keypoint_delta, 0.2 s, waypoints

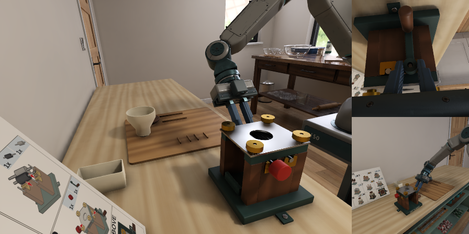R 167 221 442, 19 72 -66, 96 -1 27, 21. Base. Camera 342, -2 39 92, 100 6 0

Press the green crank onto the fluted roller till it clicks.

R502501499509498500491498496 B500500501
